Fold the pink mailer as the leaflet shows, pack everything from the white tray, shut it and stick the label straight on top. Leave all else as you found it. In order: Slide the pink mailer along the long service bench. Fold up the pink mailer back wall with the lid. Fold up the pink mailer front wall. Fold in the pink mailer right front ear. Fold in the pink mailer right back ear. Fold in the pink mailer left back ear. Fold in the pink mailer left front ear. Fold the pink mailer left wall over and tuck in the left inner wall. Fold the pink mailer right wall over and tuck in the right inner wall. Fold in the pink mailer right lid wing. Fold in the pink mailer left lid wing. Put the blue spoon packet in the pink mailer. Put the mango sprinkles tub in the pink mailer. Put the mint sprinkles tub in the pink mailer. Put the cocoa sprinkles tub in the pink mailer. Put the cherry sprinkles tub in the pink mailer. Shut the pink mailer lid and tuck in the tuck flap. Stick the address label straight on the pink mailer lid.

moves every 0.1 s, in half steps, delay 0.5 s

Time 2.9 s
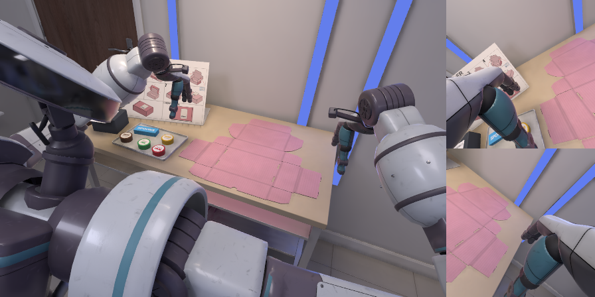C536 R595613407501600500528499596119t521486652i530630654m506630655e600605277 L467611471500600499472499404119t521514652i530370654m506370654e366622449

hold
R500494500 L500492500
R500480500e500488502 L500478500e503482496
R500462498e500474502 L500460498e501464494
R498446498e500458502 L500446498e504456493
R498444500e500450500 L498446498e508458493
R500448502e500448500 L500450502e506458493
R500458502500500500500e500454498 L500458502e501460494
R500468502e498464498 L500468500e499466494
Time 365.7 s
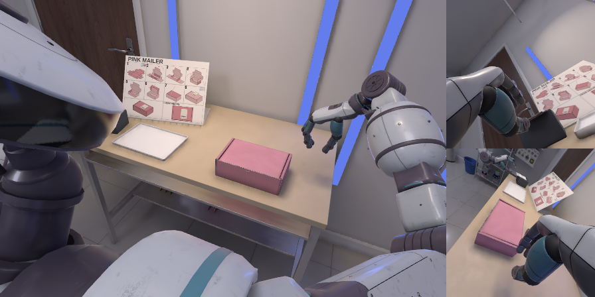C536 R588619427500600500418500557031t522532654i530584655m506584655e602604312 L371639479520530593494595470031t521468653i530417655m506416655e293579359

L509516545
L509508545500498500500e521512529
L508502540
L504502527
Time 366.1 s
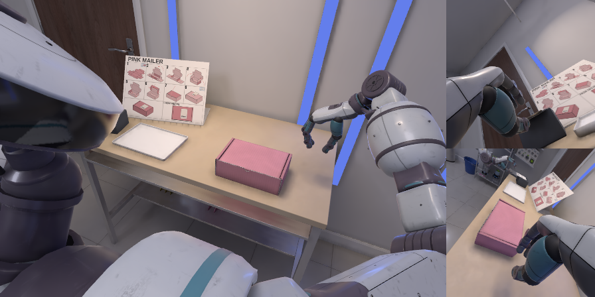C536 R588619427500600500418500557031t522532654i530584655m506584655e602604312 L371640481520530593494595470031t521468653i530417655m506416655e294579361

R500502500
hold
hold
hold
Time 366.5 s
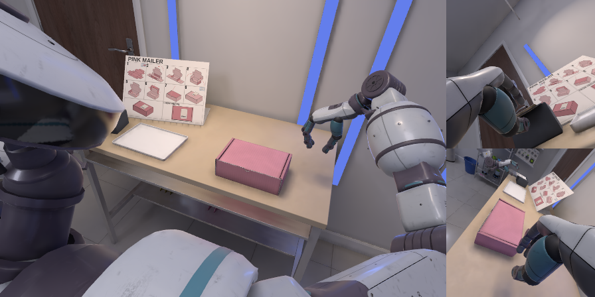C536 R588619427500600500418500557031t522532654i530584655m506584655e602604312 L373643490520530593494595470031t521468653i530417655m506416655e299580370

hold
L500500498
L499498496
hold
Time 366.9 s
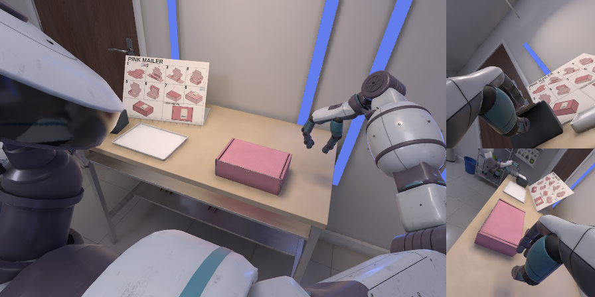C536 R588620427500600500418500557031t522532654i530584655m506584655e602604312 L373644493519530593494595470031t521468653i530417655m506416655e300581372

hold
hold
hold
Lt500496500i500503500m500504500
Lt500495500i500505500m500505500
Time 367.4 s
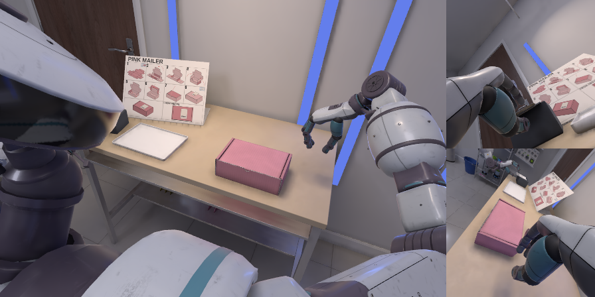C536 R588620427500600500418500557031t522532654i530584655m506584655e602604312 L373643492519531593494595470031t521468653i530417655m506416655e300581371

Lt500495500i500505500m500505500
Lt500495500i500505500m500505500
Lt500495500i500505500m500505500
Lt500495500i500505500m500505500
Lt500495500i500505500m500505500
Lt500495500i500505500m500505500
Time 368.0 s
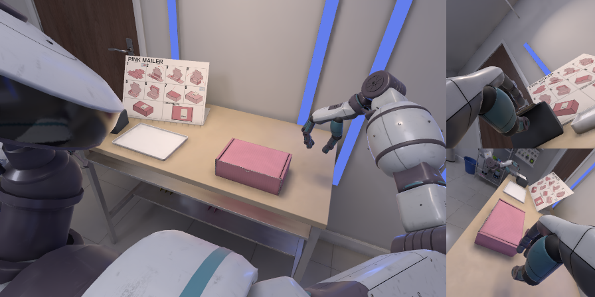C536 R588620427500600500418500557031t522532654i530584655m506584655e602604312 L373643492519530593494595470025t522465653i530419655m506419655e300581371

Lt499495500i500505500m500505500
Lt499495500i500506500m500505500
Lt500495500i500506500m500501500
Li500502499m500501499
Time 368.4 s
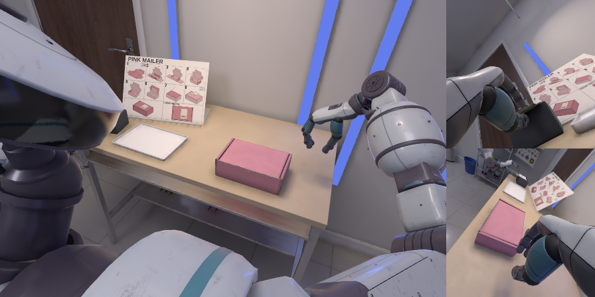C536 R588620427500600500418500557031t522532654i530584655m506584655e602604312 L373643492519530593494595470013t522459653i530426655m506426655e300581371

Lt501497498i500503498m500502498
Lt501494497i500505497m500504498
Lt501492497i500508497
hold
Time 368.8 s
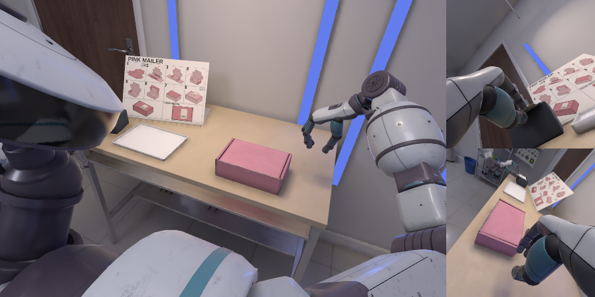C536 R588619427500600500418500557031t522532654i530584655m506584655e602604312 L373643492519530593494595470002t521453654i530431655m506431655e300581371

hold
hold
hold
hold
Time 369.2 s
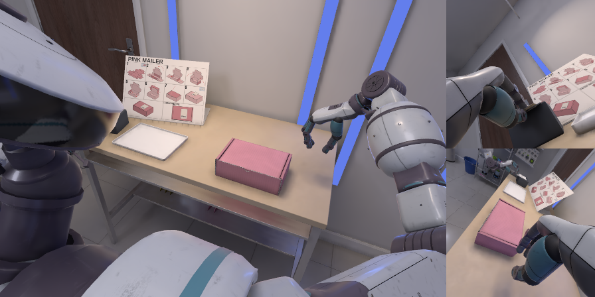C536 R588620427500600500418500557031t522532654i530584655m506584655e602604312 L373643492519530593494595470000t522451653i530432655m506432654e300581371

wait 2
L500488498
L499462496498500502500
L498442489496500501500
L495436483496500501500
L494436480494500501500
L495438483494502501500
L496440479496502501500
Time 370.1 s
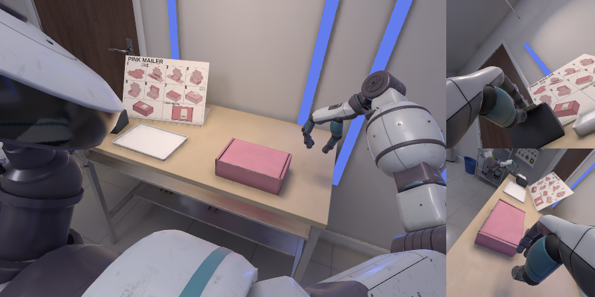C536 R588620427500600500418500557031t522532654i530584655m506584655e602604312 L373641492519531593494595470000t521450653i530433654m506433654e300581371

L493444474496500501500
L492446468
L492452461e480502441
L492466468
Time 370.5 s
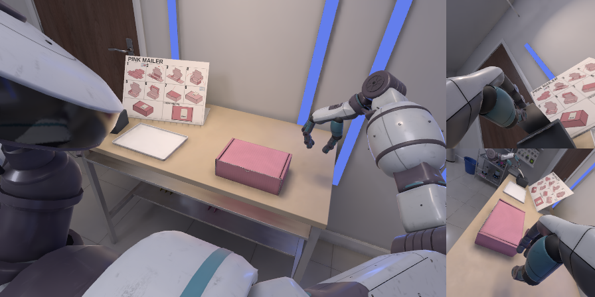C536 R588619427500600500418500557031t522532654i530584655m506584655e602604312 L373628489519535592493594466000t522450653i530434654m506433654e294578360

L495482485
hold
L502502502
hold
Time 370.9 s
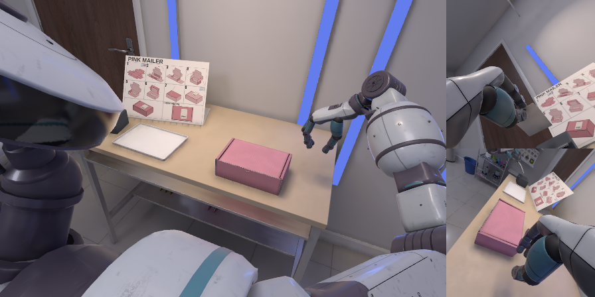C536 R588620427500600500418500557031t522532654i530584655m506584655e602604312 L371616483518537591493593463000t522450653i530434654m506433654e288576349

hold
L547500489500502500500
L594498479500504500500
L616498475500504500500
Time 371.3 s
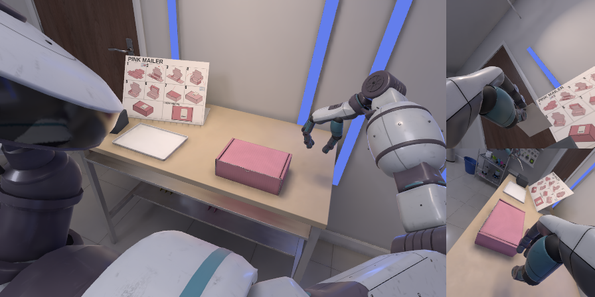C536 R588620427500600500418500557031t522532654i530584655m506584655e602604312 L370613480519537591493593463000t522450653i530434654m506433654e286577342

L614498475500504500500
L614498475500506500500
L612498474500506500500
L611496476500506500500
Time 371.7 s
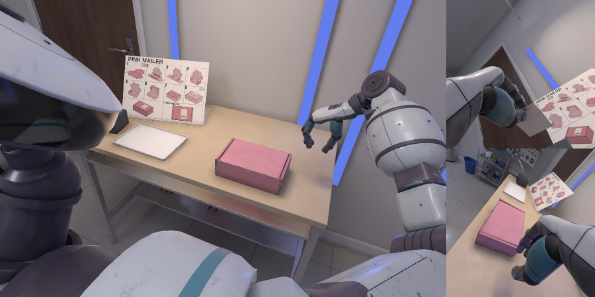C536 R587619427500600500418500557031t522532654i530584655m506584655e602604312 L377613478520537591492593464000t522450653i530434654m506433654e287577344

L612496474500506500500e550500582
L612498474
L613496477500504500500
L612500474500506500500t500493497i499505498
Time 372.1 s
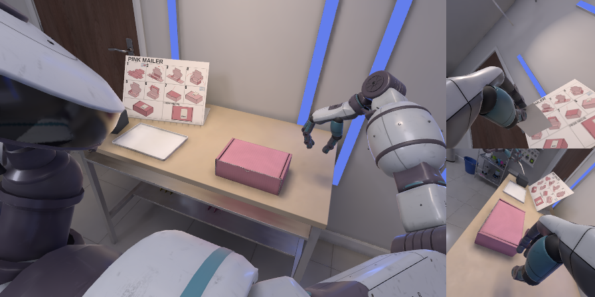C536 R588620427500600500418500557031t522532654i530584655m506584655e602604312 L401613473523537590491593464000t522450653i530434654m506433654e293577358

L612496474500506500500e579502584
L612498474500504500500e584498585
L611496476500504500500e590502580
L612502474500506500500e593510573
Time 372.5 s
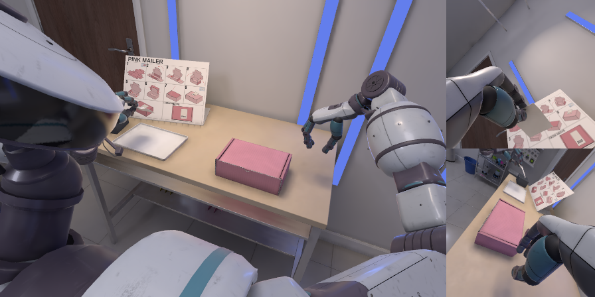C536 R588620427500600500418500557031t522532654i530584655m506584655e602604312 L426612467526537589490593464000t522450653i530434654m506433654e303577376

L610502470e598512569
L609504466500504500500e601514564
R498500502 L608506461500506500500e605514557
R484500509 L607508459e606520551
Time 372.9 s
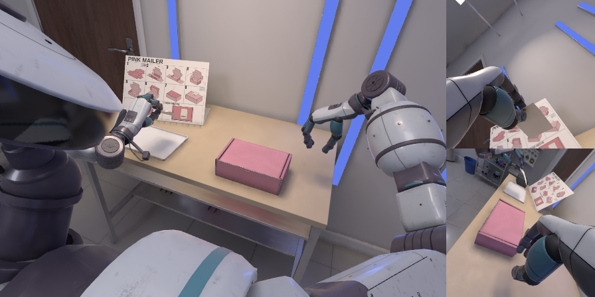C536 R588619427500600500418500557031t522532654i530584655m506584655e602604312 L450611462529537588489593465000t521450652i529434654m506433654e320578394

R466504515 L607510459500504500500e609522545
R457506520 L606510461500504500500e610520539
R457506520 L605510459500504500500e614520532
R457504518 L605510457500506500500e609520525
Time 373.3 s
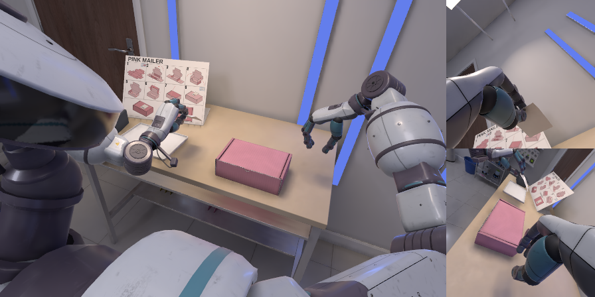C536 R588620427500600500418500557031t522532654i530584655m506584655e602604312 L473612455532537587488593465000t521450652i529434654m506433654e341580409

R457504518 L607510457e610522519
R457504518 L607510459500504500500e612522513
R457506520 L604514460500504500500e611522507
R457506520500502500500 L600528464500504500500e606530500
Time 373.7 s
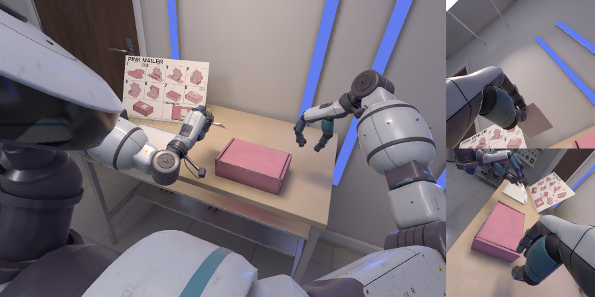C536 R581620430500600500418500557031t522532654i530584655m506584655e600605315 L497614446535537586486593466000t521450652i529434654m506433654e364585419

R459504518 L589540467500504500500e595536493
R475502511 L553530480e557524493
L518512493
R498498500
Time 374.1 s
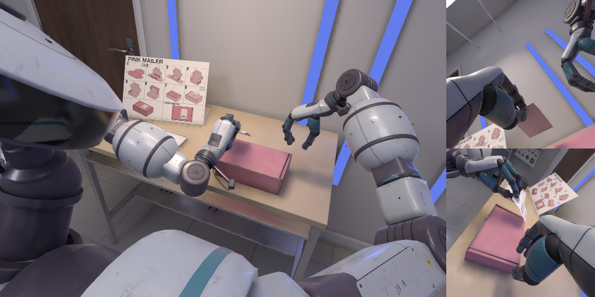C536 R572621434500600500418500557031t522532654i530583655m506584655e598606319 L520617437538537585485593466000t521450652i529434654m506433654e389589423

hold
hold
hold
R502500498
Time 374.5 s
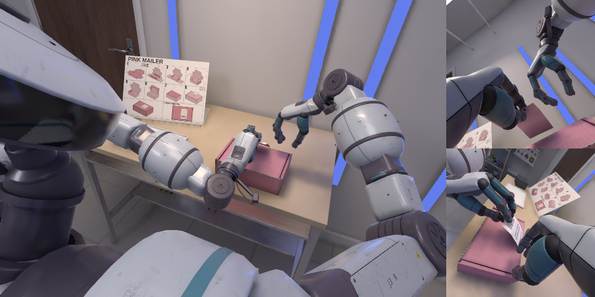C536 R565622438500600499418501558031t522532654i530584655m506584655e595607322 L535623432539537584485593466000t521450652i529434654m506433654e408596423

R501498496
hold
hold
hold
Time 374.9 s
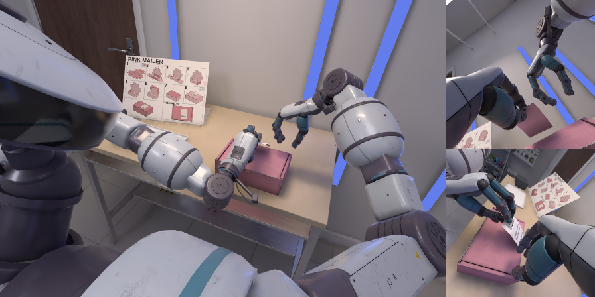C536 R565622437500600500418501558031t522532654i530584655m506584655e595607322 L535623432539537584485593466000t521450652i529434654m506433654e408596423

L498514498
L495526495
L494534489e503518496
L493532486e503516496
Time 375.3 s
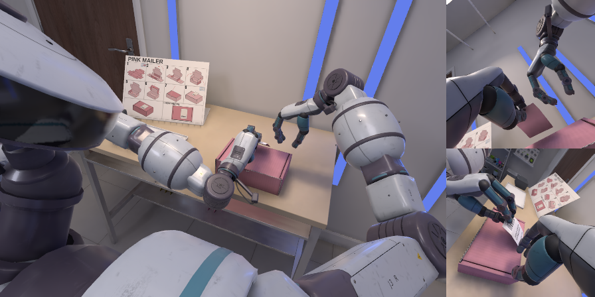C536 R565622437500600500418500558031t522532654i530584655m506584655e596607322 L535623432539537584485593466000t521450652i529434654m506433654e408596423

L495528487e503516496
L494524491t499493498i500504499m500503499e503514496
L497514495
hold
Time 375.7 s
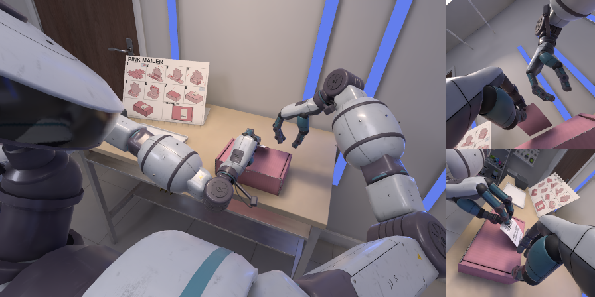C536 R565622437500600500418500558031t522532654i530584655m506584655e596607322 L534626431539537584485593466000t521450652i529434654m506433654e408598422

L500500500
hold
R498502502
R478510510502496502500
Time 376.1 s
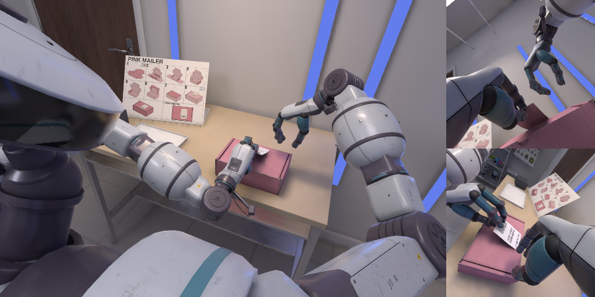C536 R565622437500600500418500558031t522532654i530584655m506584655e596607322 L533632428539537584485593466000t521450652i529434654m506433654e408601421

R455518519502492502500
R444522525502490502500
R441520527502490502500
R444522523502490502500e478508526
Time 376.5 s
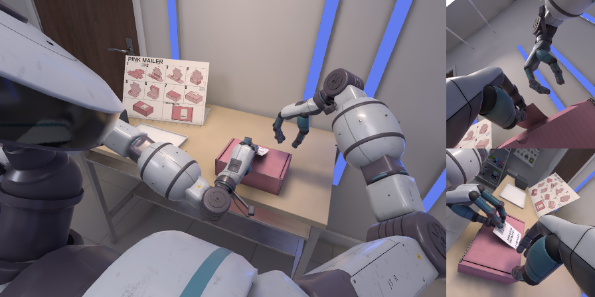C536 R565622437500600500418500558031t522532654i530584655m506584655e596607322 L533632428539537584485593466000t521450652i529434654m506433654e408601421

R446524523502492502500
R450528522502494502500
R453536521
R473534513
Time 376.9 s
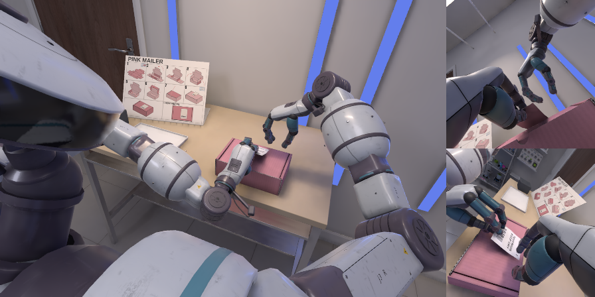C536 R556626441499600501415498553031t522532654i530584655m506584655e592609326 L533632428539537584485593466000t521450652i529434654m506433654e408601421

R491528504
R502524498
R500522498
R500520500t499499500
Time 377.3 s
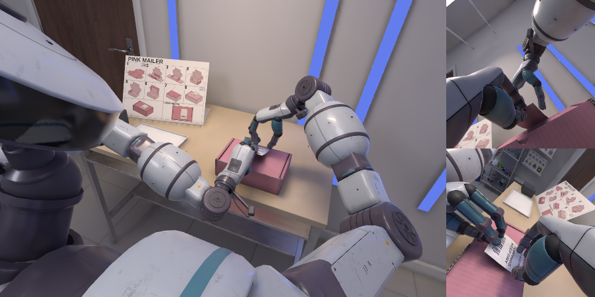C536 R544631446497600501412497548031t522532654i530584655m506584655e587612332 L533632428539537584485593466000t521450652i529434654m506433654e408601421

hold
hold
Lt500496499i500502499m500501499
Rt499498500 Lt500501500i500501500m500501500
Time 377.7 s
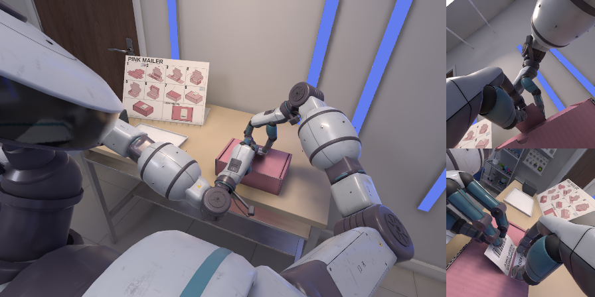C536 R542636447497600501412497548030t522533653i530584655m506584655e585615333 L533632428539537584485593466000t521451652i529434654m506433654e408601421

R500518500502500502500 L500500500i500499500m500499500
Lt500501500
Rt500498501 Li500498500m500498500
Rt500498501 Lt500501500i500498500m500498500
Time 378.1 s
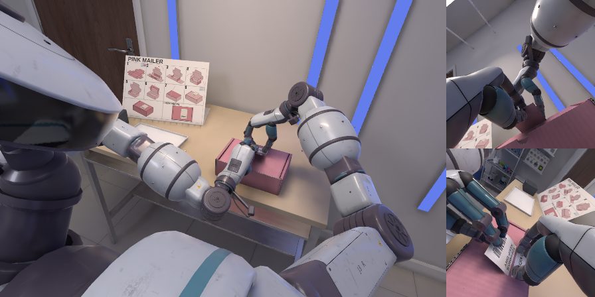C536 R542636447498600501412498548030t522533653i530584655m506584655e585615333 L533632428539537584485593466000t521451652i529434654m506433654e408601421

Lt500505500i500494500m500494500
Lt500509500i500492500m500493500
Lt500509499m500494500
Rt500497501 Lt501507500
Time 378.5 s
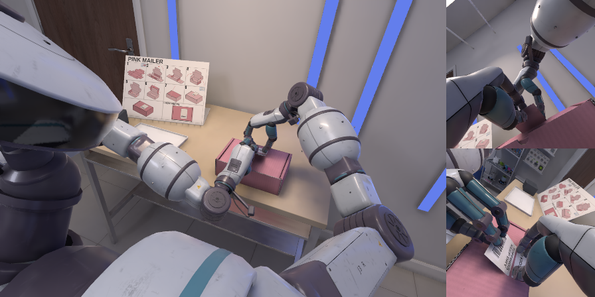C536 R542636447498600501412498548030t521533653i530584655m506583655e585615333 L533632428539537584485593466000t521453653i529433654m506433654e408601421

Lt501505500
hold
Lt501501500
L502500502t500499500
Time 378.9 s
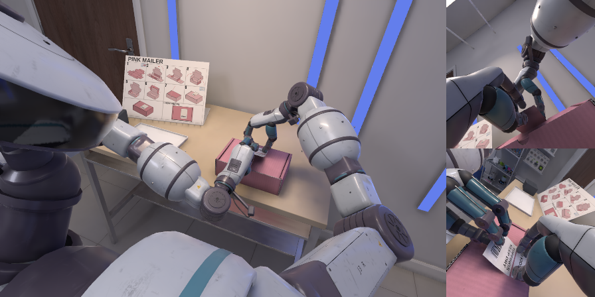C536 R542636447498600501412498548030t521533653i530584655m506583655e585615333 L533632428539537584485593466013t521459653i529426654m506426654e408601421

L502496502
Rt501497502 L502496502t500498501
L502496502t500497501
L502496502
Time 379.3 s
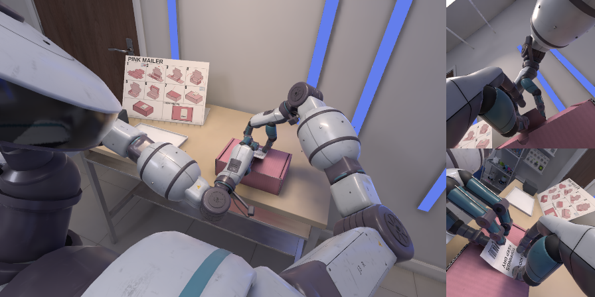C536 R542636447498600501412498548031t521533653i530584655m506583655e585615333 L532632428539537584485593466021t521465653i529424654m506424654e408601421

L502498502t500497500
Rt501496500
Lt500497499
hold
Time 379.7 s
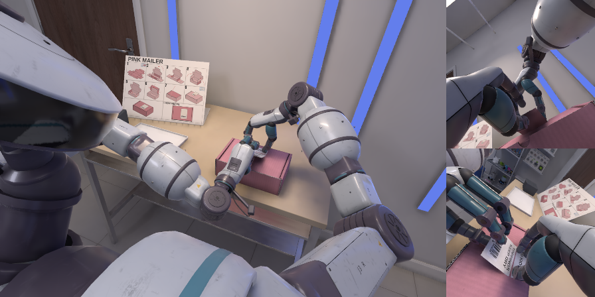C536 R542636447498600501412498548030t521533654i530584655m506583655e585615333 L533631428539537584485593466020t521464653i529424654m506424654e408601421

hold
L497498487t500498499
L489496473
Rt499496501 L483494464t500496499e489520496
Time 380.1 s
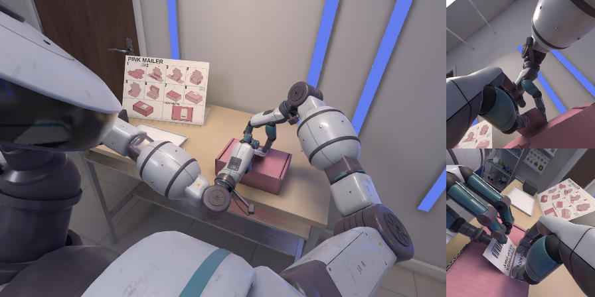C536 R542636447498600501412498548030t521533654i530584655m506583655e585615333 L533630428539537584485593466018t521462654i529424654m506424654e408601421

Rt495496501 L483488462496500501500e483530492
Rt494496501 L490476481478498510500t499496499
Rt494496501 L503470515461498519500
Rt494496500 L519476547459500520500e483462511
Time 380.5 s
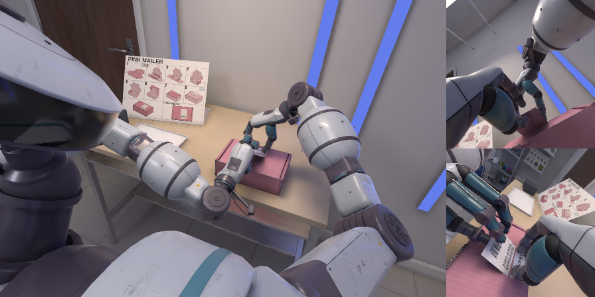C536 R542636447498600501412498548031t524532653i530584655m506583655e585615333 L532630427539537584485593466019t522464654i529424654m506424654e408601421

Rt494496500 L526490561464500517500e490462510
Rt493496500 L520498543478500510500t500501500
Rm500500499
Rt492496500 L502504502
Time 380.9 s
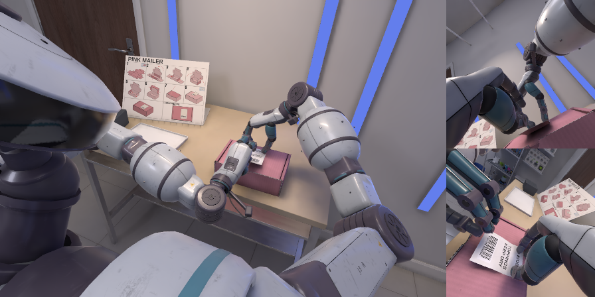C536 R541636447498600501412498548031t524532654i530584655m506583655e585615333 L529627422537547580481588457015t522460653i529424654m506424654e405605420

hold
Rt492496500
Rt492497500 L503504505
hold
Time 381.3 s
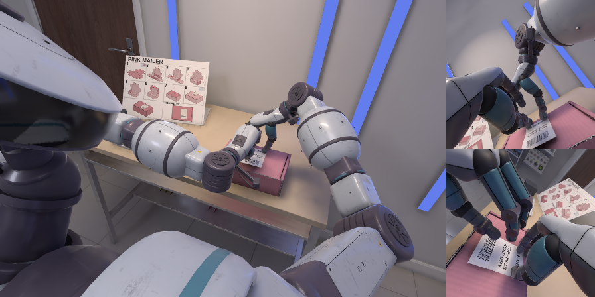C536 R541636447498600501412498548031t524532653i530584655m506584655e585615333 L533625430531567568473574439016t521460653i529424654m506424654e403598422

Rt491497500 L505506507
L505506507
Rm500500501
hold
hold
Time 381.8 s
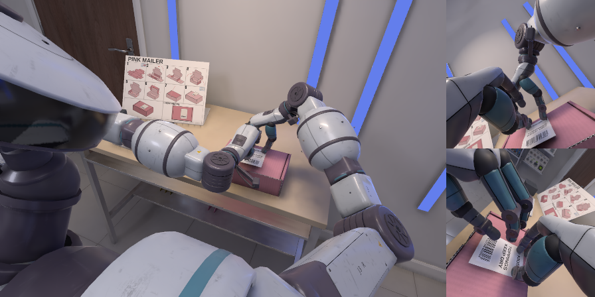C536 R541636447498600501412498548031t523532653i530584655m506584654e585615333 L533625430531566568473575439016t521461653i529424654m506424654e403598422

hold
Rt493497501
hold
hold
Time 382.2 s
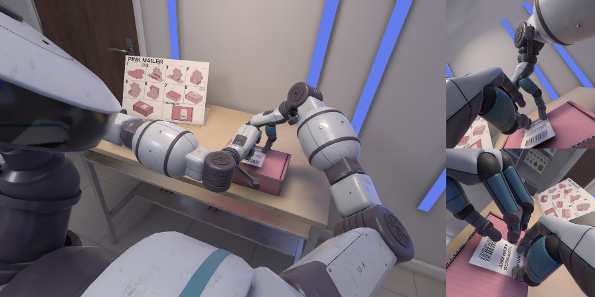C536 R541636447498600501413498548031t521532653i530584655m506584654e585615333 L533626430531566568473575439016t521461653i529424654m506424654e403598422

R505520505
hold
L511506498
L531512486
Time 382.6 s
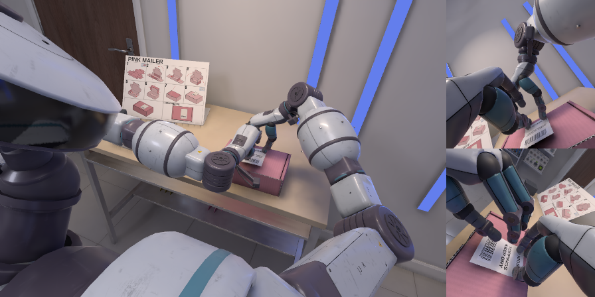C536 R541636447498600501413498548031t521532653i530584655m506584655e585615333 L533626430531566568473575439016t521461653i529424654m506424654e403598422

L548516475e554512495
Rt494497500 L553516472e561510492
L546520475e555512491
L537534481e543520489
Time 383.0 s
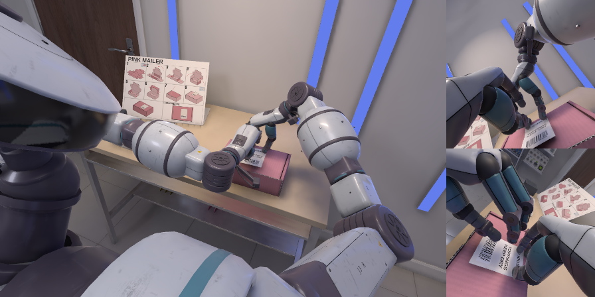C536 R541636447498600501413498548031t521532654i530584655m506584655e585615333 L533625430531566568473575439016t521461653i529424654m506424654e403598422

Rt494496500 L523542488e529522490
L509536498
Rt494496499 L502526500
hold
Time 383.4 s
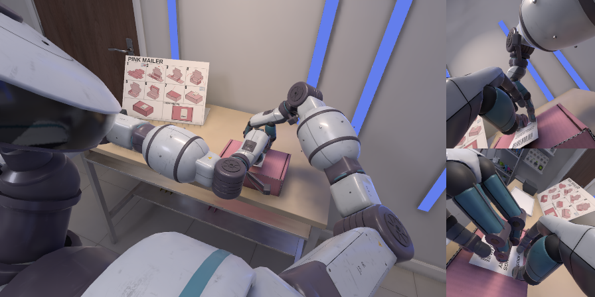C536 R541636447498600501413498548031t521533654i530584655m506584655e585615333 L541628425531566568473575439016t521461653i529424654m506424654e412601421

L501506504
hold
Rt498499501i500499500
Rt500504500i500496499m500498499
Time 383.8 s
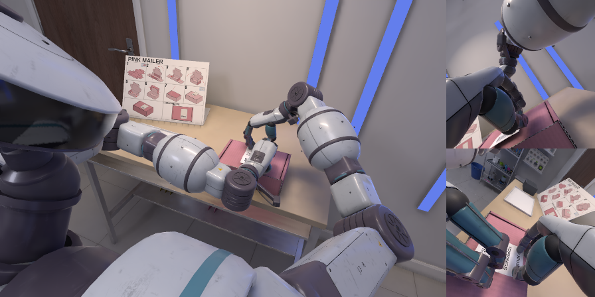C536 R541636447498600501413498548031t521532653i530584655m506584655e585615333 L546634422531566568473575439016t521461653i529424654m506424654e419605419

Rt501506499i500495499
Rt499500501i500501500m500501500
L500502502
Rt498497502i500504501
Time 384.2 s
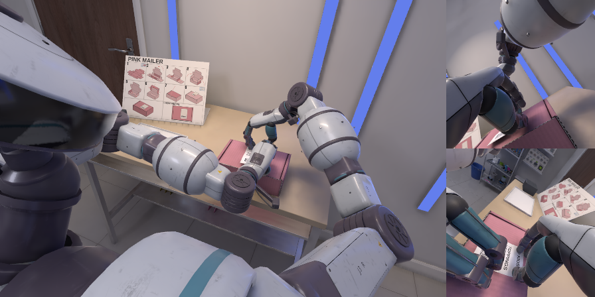C536 R541636447498600501413498548032t521532652i530584655m506583655e585615333 L546636422531566568473575439016t521461653i529424654m506424654e418606419

hold
Rt497498500
Rt497498500 L502502502
L484490509
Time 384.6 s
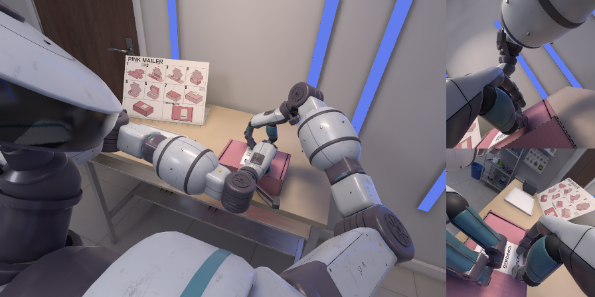C536 R542636447498600501412498548027t523534652i530580654m506582654e585615333 L546636422531566568473575439016t521461653i529424654m506424654e418606419

L464478517e461480510
L450484526e442480512
Rt496497501 L445498527e437488509
R502516502 L463514521
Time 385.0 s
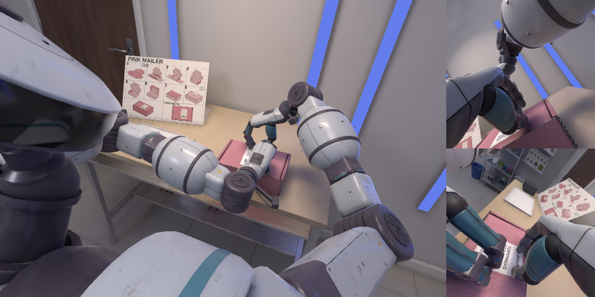C536 R542636447498600501412498548031t523533654i530584655m506584654e585615333 L546636422531566568473575439016t521461653i529424654m506424654e418606419

R502512502t496497500 L486520509
L499526504
L501522504
R504512503502504502500 L497514505
